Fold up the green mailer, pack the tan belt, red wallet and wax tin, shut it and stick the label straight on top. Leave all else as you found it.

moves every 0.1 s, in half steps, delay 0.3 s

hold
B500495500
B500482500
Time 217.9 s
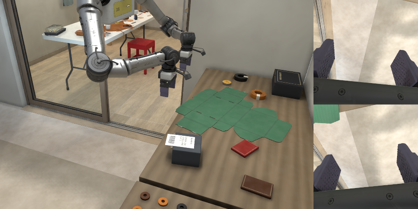C529 R521646543500600500464500407094e445604512 L551652638500600500464500407094e527609716

B500469500
B500465500
B500474499
hold
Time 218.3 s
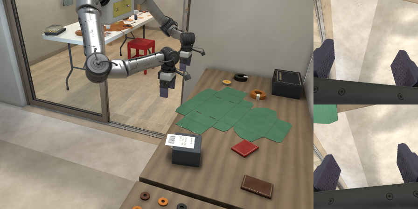C529 R520646540500600500464500407094e445604509 L550652636500600500464500407094e526609714

hold
hold
hold
hold
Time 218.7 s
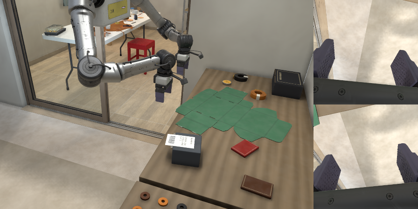C529 R516646529500600500464500407094e440604499 L546652625500600500464500407094e523610703

hold
hold
hold
hold
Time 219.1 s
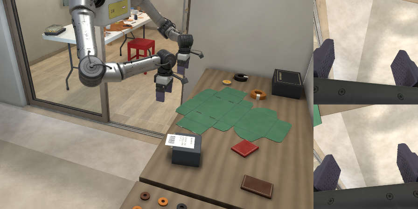C529 R516646530500600500464500407094e441604500 L547652626500600500464500407094e523609704

R518472515500506500476 L518468479
R538444532503512499500 L538436458
R552428539503514499500 L552420446
R548430538503514499500e567474502 L550422447e555462445
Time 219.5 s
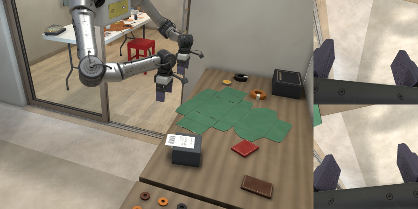C529 R516646531500600500463500407094e441604500 L547651626500600500464500407094e523609704

R543432540503514499500e570450486 L543424449e569438452
R545430536501514498500e572434480 L545422448e571426454
R547430537503514499500e573430485 L547420448e564424454
R544432538503514499500e569430490 L545422450e557422452
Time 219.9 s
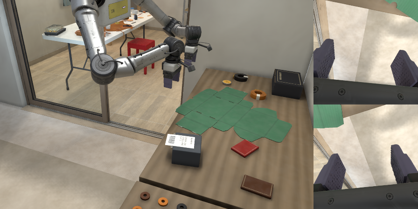C529 R526631539501600501454502411071e452602502 L556635616500600500464500407094e532605694

R542434538503512499500e565440501 L545426450e548424451
R541436535503512499500e559444505 L544426452e540426450
R536446531503510499500e551446505 L540434457e532432456
R531454526503510499500e542450506 L534442463e522446459
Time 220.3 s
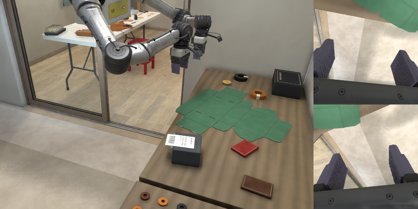C529 R535617547502600502445503416070e467588499 L566619605500600500464500407094e546589684

R523464518502508501500e531468508 L525456470
R516474514502506501500e522482510 L518468479
R509486510 L510484489
hold
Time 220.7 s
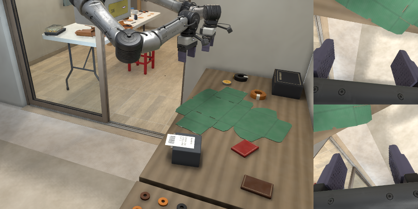C529 R542606553503600503439505421070e478577500 L574606596500600500464500407094e553575674

hold
hold
R500502500 L500502500
R500508500e500510500 L500508500e500508500
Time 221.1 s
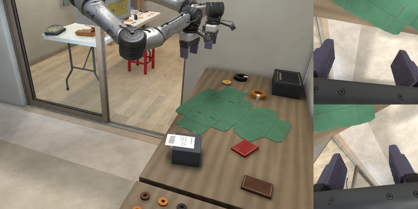C529 R544603555503600504438505422070e482574502 L576603594500600500464500407094e553572671

R500518500e500518500 L500518500e500518500
R498526499e500528500 L499526502e500526500
R500532500e500534500 L499532502e500532500
R500540500e500540500 L500540500e500540500
R500550500e498544499 L500550500e500546500
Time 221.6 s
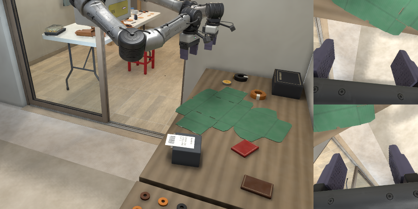C529 R544605555503600504438505422070e481576502 L576605594500600500464500407094e553574671

R500552500e498546499 L500554500e498548499
R500548500e498544499 L500548500e500544500
R499544502e500544500 L498544499e500542500
R500542500e500544500 L500542500e500542500
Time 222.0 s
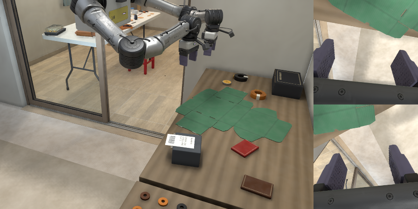C529 R544613555503600504438505422070e481585502 L576613594500600500464500407094e553582671

R500542500e500544500 L500544500e500544500
R500544500e500544500 L500544500e500544500
R500542500e500542500 L500540500e500542500
R500540500e500540500 L500538500e500540500
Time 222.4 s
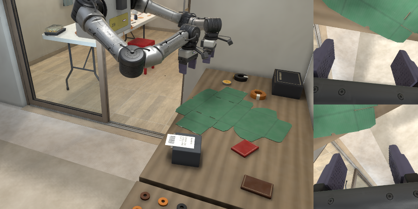C529 R544623555503600504438505422070e481594502 L576623594500600500464500407094e553591671

R500538500e500540500 L500538500e500540500
R500542500e500542500 L500542500e500542500
R500542500e500542500 L500542500e500542500
R500540500e500540500 L500542500e500542500
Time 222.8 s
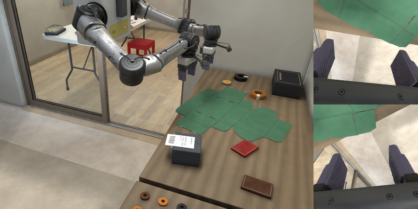C529 R544632555503600504438505422070e481603502 L576632594500600500464500407094e553600671

R500538500e500540500 L500538500e500540500
R500538500e500540500 L500538500e500540500
R500542500e500542500 L500542500e500542500
R500542500e500542500 L500542500e500542500
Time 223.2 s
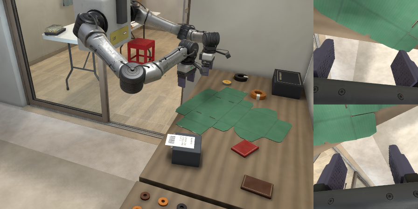C529 R544641555503600504438505422070e481612502 L576641594500600500464500407094e553609671

R500542500e500542500 L500542500e500542500
R500542500e500542500 L500542500e500542500
R500542500e500542500 L500542500e500542500
R500542500e500540500 L500542500e500540500
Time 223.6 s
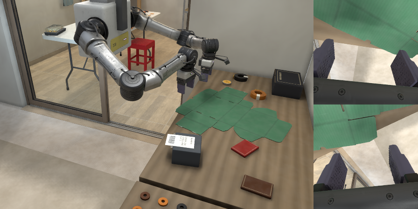C529 R544650555503600504438505422070e481620502 L576649594500600500464500407094e553618671

R500540500e500538500 L500538500e500538500
R500536500e500538500 L500536500e500538500
R500536500e500538500 L500538500e500538500
R500536500e500538500 L500538500e500538500
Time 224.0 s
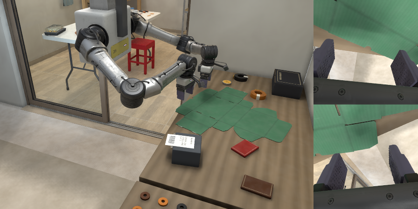C529 R544658555503600504438505422070e481629502 L576658594500600500464500407094e553626671

R500540500e500538500 L500538500e500538500
R500538500e500538500 L500538500e500538500
R500534500e501536498 L500534500e502536501
R500526500e503534499 L500526500e503534499
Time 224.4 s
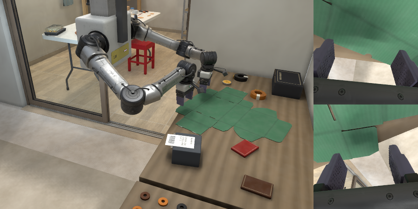C529 R544666555503600504438505422070e481637502 L576666594500600500464500407094e553634671

R500518500e503524499 L500516500e501524498
L500508500
hold
hold
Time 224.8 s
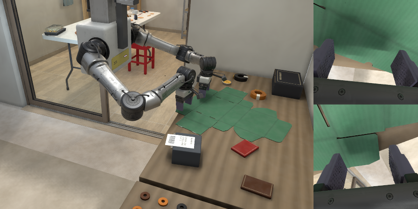C529 R544673555503600504438505422070e481645502 L576673594500600500464500407094e553642671

hold
hold
L500514500
L500528500
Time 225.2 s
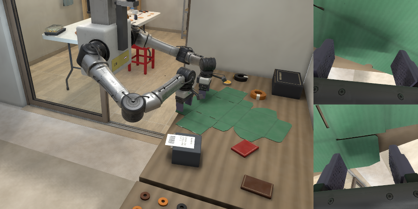C529 R544674555503600504438505422070e481646502 L576674594500600500464500407094e553643671

R500500500 L500534500
L500532500
L500526500
L500522500
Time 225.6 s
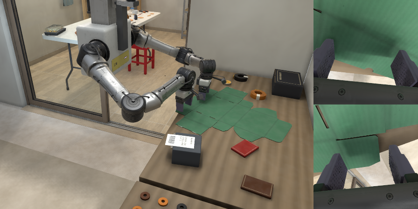C529 R544674555503600504438505422070e481646502 L576677594500600500464500407094e553645671

L500520500
L500522500
L500524500
hold
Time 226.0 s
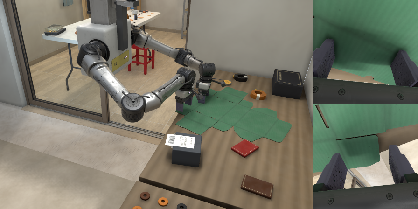C529 R544674555503600504438505422070e481646502 L576682594500600500464500407094e552647671

hold
R500522500
R504544501
R504544506
R506528508
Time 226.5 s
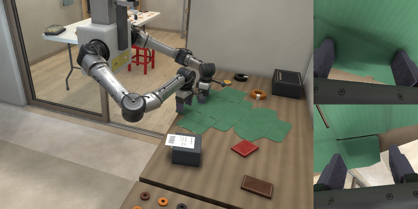C529 R544674555503600504438505422070e481646502 L576682594500600500464500407094e552647671

R511512512
R512506515
R512504515
hold
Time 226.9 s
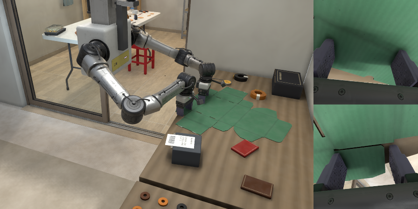C529 R545682556503600504438504422072e481649503 L576682594500600500464500407094e552647671

R504490508
R504474508
R509460511
R511458517
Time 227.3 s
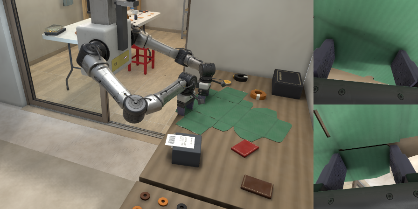C529 R547682557502600503437503422072e483649505 L576682594500600500464500407094e552647671

R514460520e522468503
R513468519e520460498
R496494499e495476484
R480524478e469504473
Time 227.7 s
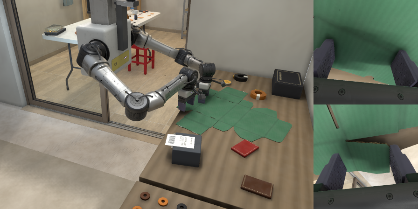C529 R548674559502600503438504422073e485647506 L576682594500600500464500407094e552647671

R479550476
R489556488
R502538505
R510510514
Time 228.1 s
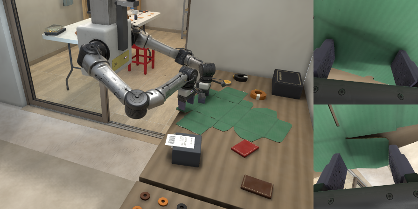C529 R546675557503600504438505422070e485642503 L576682594500600500464500407094e552647671

R512480515
R511460512
R513456517
R513462517501500498485
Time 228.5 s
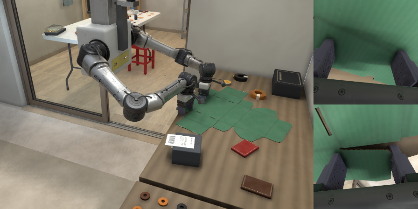C529 R547681558502600504438504422072e483646504 L576682594500600500464500407094e552647671

R512470515
R509474511500500500472
R509480511
R509486511500500500467
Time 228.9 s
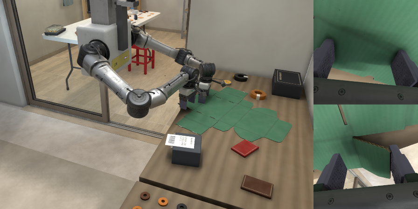C529 R549673561503600504438505422070e487643506 L576682594500600500464500407094e552647671

R507494511
R504500508500500500483
R501510504495500502500e509490505
R500516500492500506474e511486506
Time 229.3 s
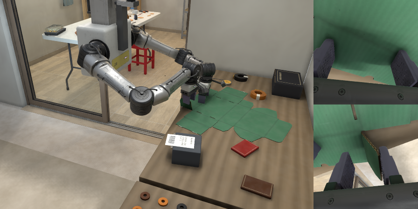C529 R551669563503600504438505422038e490640508 L576682594500600500464500407094e552647671

R501518498e507492504
R498514499 L498520499
R498508499 L498500499
L498472499
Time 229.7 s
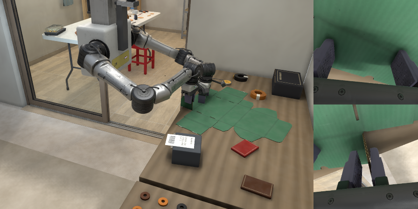C529 R552671564500600500437500422013e492639509 L576682594500600500464500407094e552647671

L498436499e516454501
L500418500e522434503
L502442501e516450503
Le504484499
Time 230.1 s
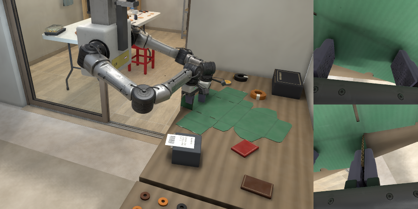C529 R552672564501600501438501422003e492639509 L576678594500600500464500407094e552646671

L498500499
hold
R497504497499498502500 L499496504500500500476
R488502492499494502500 L492466516e511460523
